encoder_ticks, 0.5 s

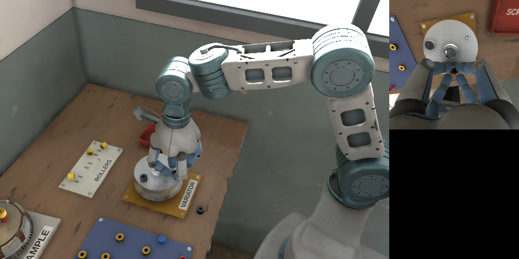R joints 93 -113 21 94 0 64 152, 430 -25 96, 0 0 -100, -66 -75 0, 20, tips 0 -19 158, 19 0 158, 0 19 158, -19 0 158. Torso joints 486. Camera 130 449 764, 34 -64 -69, -86 -52 5
3102,763,2291,3120,2047,2781,3778,20,0,-19,158,19,0,158,0,19,158,-19,0,158,486

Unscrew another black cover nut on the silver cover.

3103,761,2302,3132,2047,2758,3777,20,0,-20,157,19,0,158,0,20,158,-20,0,158,486
